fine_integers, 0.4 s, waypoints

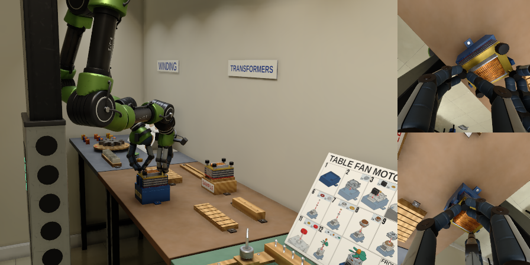R 305 -30 949, -4 3 -100, -70 -72 1, 7, tips 0 -13 145, 12 11 147, -12 12 146. L 226 31 948, -4 -3 -100, 74 -67 -1, 7, tips 0 13 145, 12 -11 146, -12 -12 147. Base. Camera -216 -1375 1340, 43 88 -17, 90 -44 2
30544,-2975,94931,-28986,11761,829,720,0,-1275,14486,1152,1135,14651,-1151,1174,14643,22614,3145,94806,28612,12655,-780,744,0,1307,14478,1152,-1093,14598,-1151,-1202,14683,0,0,0

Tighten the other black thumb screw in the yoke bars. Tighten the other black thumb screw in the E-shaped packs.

30534,-2949,94907,-29582,10292,818,0,0,-1175,14436,1151,1092,14605,-1151,1075,14592,22563,3112,94726,27917,14074,-803,491,0,1256,14427,1151,-1089,14589,-1152,-1152,14632,-2,2,0
